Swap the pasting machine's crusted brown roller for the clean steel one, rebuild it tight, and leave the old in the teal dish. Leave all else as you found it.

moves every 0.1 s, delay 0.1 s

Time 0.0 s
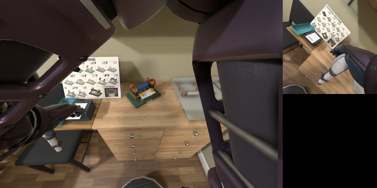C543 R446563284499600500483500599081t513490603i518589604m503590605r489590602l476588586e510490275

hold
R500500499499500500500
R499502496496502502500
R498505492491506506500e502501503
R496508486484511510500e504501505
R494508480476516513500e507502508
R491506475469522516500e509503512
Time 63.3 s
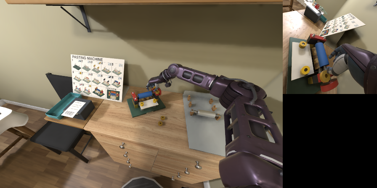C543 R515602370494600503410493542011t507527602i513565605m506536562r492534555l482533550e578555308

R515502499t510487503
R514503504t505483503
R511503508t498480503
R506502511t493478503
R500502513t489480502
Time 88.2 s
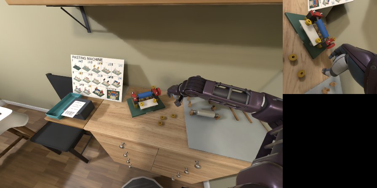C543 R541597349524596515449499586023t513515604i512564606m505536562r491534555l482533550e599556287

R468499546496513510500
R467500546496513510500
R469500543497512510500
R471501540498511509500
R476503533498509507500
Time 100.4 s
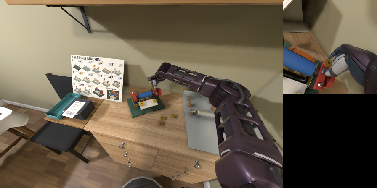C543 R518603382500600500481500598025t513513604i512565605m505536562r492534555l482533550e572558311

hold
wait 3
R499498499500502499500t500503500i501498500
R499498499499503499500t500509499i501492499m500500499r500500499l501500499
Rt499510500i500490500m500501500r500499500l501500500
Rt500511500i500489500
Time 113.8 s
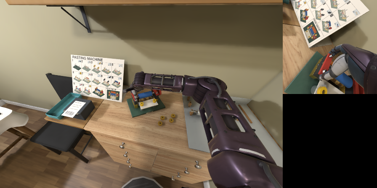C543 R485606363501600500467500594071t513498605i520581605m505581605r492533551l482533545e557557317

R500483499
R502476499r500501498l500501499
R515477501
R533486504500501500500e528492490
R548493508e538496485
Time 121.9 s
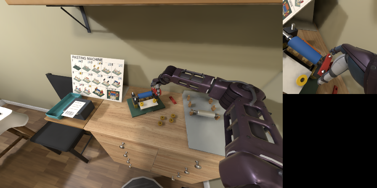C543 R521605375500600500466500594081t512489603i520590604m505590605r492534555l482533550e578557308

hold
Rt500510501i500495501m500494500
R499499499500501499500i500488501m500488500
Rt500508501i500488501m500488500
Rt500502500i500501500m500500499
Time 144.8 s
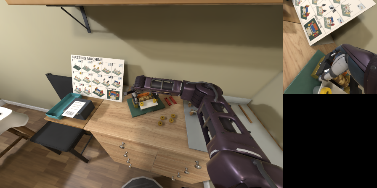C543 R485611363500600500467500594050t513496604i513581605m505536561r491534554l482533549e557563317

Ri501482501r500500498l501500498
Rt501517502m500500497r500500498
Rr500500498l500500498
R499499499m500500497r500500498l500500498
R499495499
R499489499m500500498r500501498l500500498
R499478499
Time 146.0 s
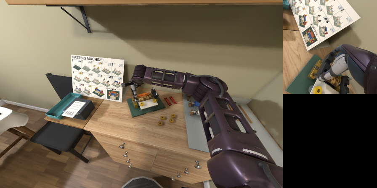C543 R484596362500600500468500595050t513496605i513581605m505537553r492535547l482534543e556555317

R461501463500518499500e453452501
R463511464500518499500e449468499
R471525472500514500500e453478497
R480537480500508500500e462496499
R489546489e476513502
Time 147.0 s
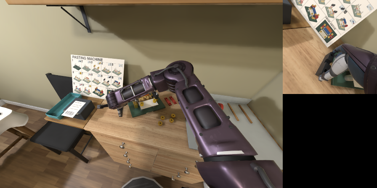C543 R465619344500600499496501600050t513496605i513581605m505537553r492535547l482534543e528545319

R499511499
R499508499t500513502i500487502r500501499l500501500
R500504499t500504501i500496501r500501500
Rt500499500i500501500r500499500l500499500
Rt500497500i500502500r500499500l500499500
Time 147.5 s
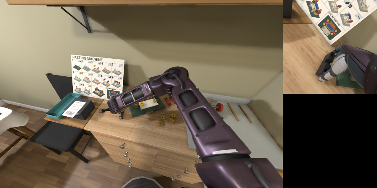C543 R465624344500600500496500600051t512496605i512582605m505537553r492536547l482535543e527549320

Rt500496499i500504500
Rt500496499i500506499m500499504r500500503l501499503
Rt500497499i500505498m500500505r500499503
Rm500500506r500499506l501499505
Rm500500505
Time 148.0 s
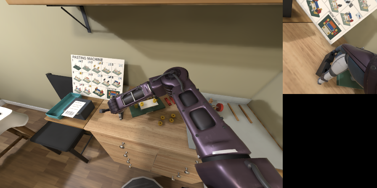C543 R465625344500600500496500600061t513490603i513589604m505537556r492534550l482533545e527550320

Rt500501500m500500504
Rr500500502l500500501
Ri501504498l500500501
Rm500500501
Ri500503499
R499498499i500501499
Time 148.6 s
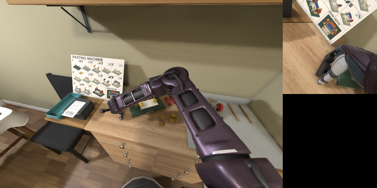C543 R465625344500600500496500600060t512490603i513589604m505537562r492534555l482532549e527549320

R499493499
R499485499e501488499
R500473499i499500500e503479498
R501462500e507473497
R506453503e514470496
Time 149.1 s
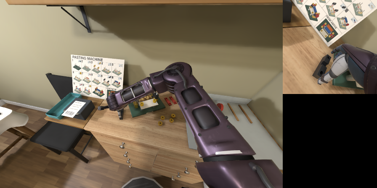C543 R465617344500600500496500600061t512490603i513589603m505537562r492534555l482532550e527545319

R515451507500499500500e522467494
R528457515500496500500e535468492
R539470521500493500500e545479492
R547484525500492500500e551492493
R550494527500492500500e550502493
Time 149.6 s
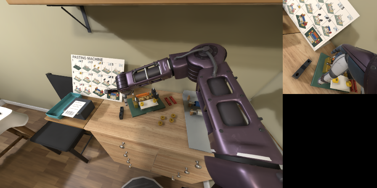C543 R478598351500600500490500599060t512490603i512589603m505537562r492534555l482532550e541531316

R551499528500492500500e548505491
R550500528500492500500e544507489
R550499527500492500500e540507488
R548499526501492500500e535508488
R544499524501493500500
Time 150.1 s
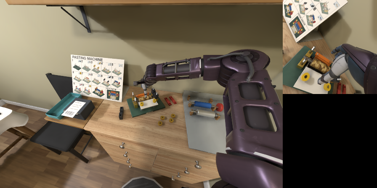C543 R503597366500600499476501597060t512490603i512589603m505537562r492534555l482532550e564533312

R538500521501494500500
R531500517500495499500
R523501512500496499500
R513503507
R506504502
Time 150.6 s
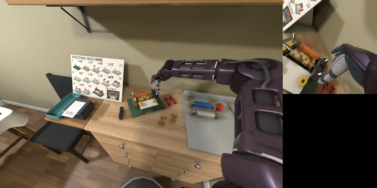C543 R520598375500600500467500594060t512490603i512589603m505537562r492534555l482532550e574537308

R501503500
R500501499
hold
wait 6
R499503499
R499509499
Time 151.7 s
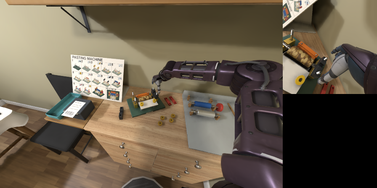C543 R521599375500600500467500594060t512490603i512589603m505537562r492534555l482532550e575538308

R499516499
R499520499500499501500e498507503
R499521499
R499517499
R499512499
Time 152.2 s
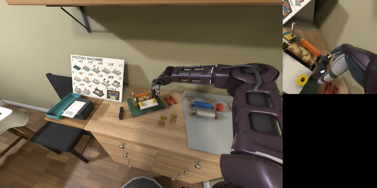C543 R521607375499600500466500594060t512490603i512589603m505537562r492534555l482532550e574541309

R499509499
hold
hold
hold
Rt500510502i500489502
hold
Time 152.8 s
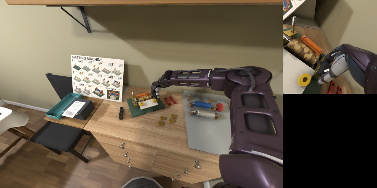C543 R521611376499600500466500594060t512490603i512589603m505537562r492534555l482532550e574543309

Rt500508501i500491501
Rt500504501i500495501
Rt500511502i501489502m500500498r500500499l500501499
Rt500518502i501483502m500500497r500500497l500500498
Rt501520501i501481501l501500498
Rm500500497r500500498l501500498
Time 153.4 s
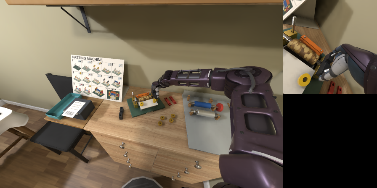C543 R521611376499600500466500594050t512496605i512581605m505537561r492534554l482533549e574543309

Rt501518501r500500498l501500498
Rm500500497r500500498l500500498
hold
Rm500500497r500500498l500500498
R499495499
R499489499
R499480499t500518501m500501498r499501498l500501499
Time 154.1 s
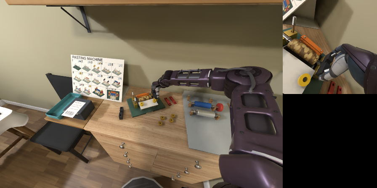C543 R521611376499600500466500594049t513497604i512580605m505537555r492534549l482533544e574543309

R499472498
R497462497
R491457495500501500500e499479495
R475468487500503499500e489478500
R459485479500505499500e479482506
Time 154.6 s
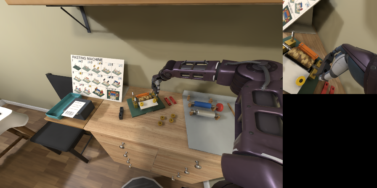C543 R519596375499600500466500594050t513497604i512580605m505538553r491534548l482534543e575537307

R449496475500506499500e472487510
R448499475500507500500e467490512
R448499475500507500500e465490511
R449500474500507500500e461492511
R448500473500506500500e458492509
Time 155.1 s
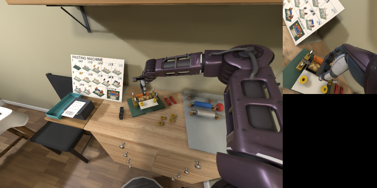C543 R497592364500600500477500597050t513497604i512580605m505538553r491534548l482534543e561529312

R448499474500506500500e455493507
R448500474499507500500e452497506
R449502474499507500500e450499504
R450508475500508500500e448503502
R453516477500508501500e449508500
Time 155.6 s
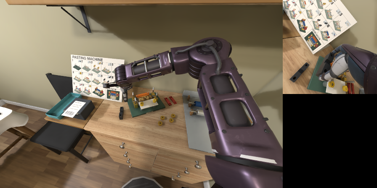C543 R472593352500600500488500599050t513497604i512580605m505538553r491534548l482534543e538527315

R461529481
R472540486500502500500
R485545491
R495543496
R500538498e492523503
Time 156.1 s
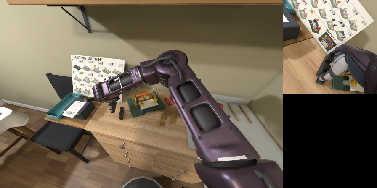C543 R455608344500600499496501600050t513497604i512580605m505538553r491534548l482534543e518536316

R500531499
R500521499
R500515499e500515502
R500510499e501514502
R500507499t500514501i501487501r500501500l500501500e502513502
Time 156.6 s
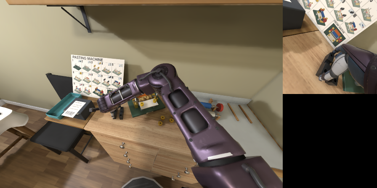C543 R455623344500600500496500600050t513497604i512580605m505538553r491534548l482534543e516546317

R500504499t500505501i500496501e501507501
Rt500499500i500501500r500499500l500499500e501506501
Rt500497500i500503500r500499500l500499500
Rt500495500i500504500
Rt501494499i501507499m500499504r500500503l500500502
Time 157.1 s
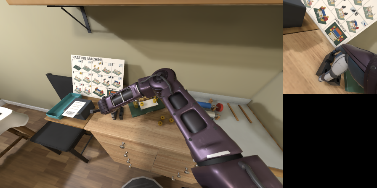C543 R455625344500600500496500600054t512494604i512584605m505538553r492534548l482534543e517550318

Rt500495498i501506498m500500505r500499503
Rm500500505r500500506l500501504
Rt500499500i500501500m500500505l501499504
Rt500501501m500499504l501499503
Rm500499503r500500502l501499502
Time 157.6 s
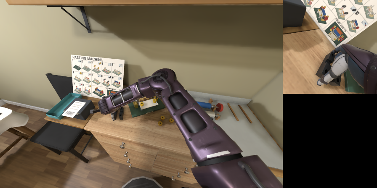C543 R455625344500600500496500600063t513488602i513589604m505537559r492534554l482534548e517550318

Ri500499500
Rl500500501
hold
R500498499i500501500
R500494499
R500487499
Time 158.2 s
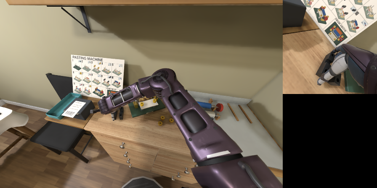C543 R455624344500600500496500600061t513489603i513590604m505536562r492534555l482533550e517550318

R500475499
R502463500
R509454504e515468498
R517452508501499500500e523465497
R530458515502495500500
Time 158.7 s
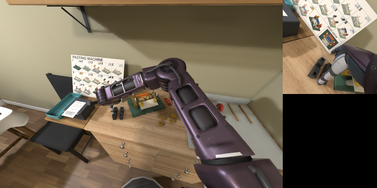C543 R457609345500600500496500600061t513489603i513589604m505536562r492534555l482533550e521541318

R541469520503491501500
R549482524504490501500
R551492525504490501500e555497496
R552497526504491500500e553500493
R552499527504491500500e553503490
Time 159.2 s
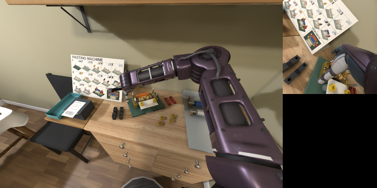C543 R479597356498600506481494598061t513489603i513589604m505536562r492534555l482533550e544532317

R552500526504491500500e550507488
R548502524504491501500e544508487
R537513519504494501500
R523525512502496500500
R509531505
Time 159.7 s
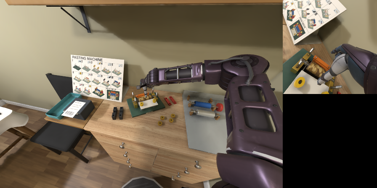C543 R501601368496599511468488594061t513489603i513589604m505536562r492534555l482533550e566536312

R502527501
R499520499501500500500
R499512498
hold
hold
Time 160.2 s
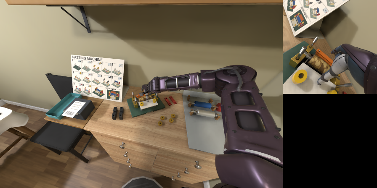C543 R503611369496599512467488593061t513489603i513589604m505536562r492534555l482533550e568544313

R499500499
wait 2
Rm500500501
Ri502500500m500501511
Ri505500500m499510529
Ri506500500m499535539
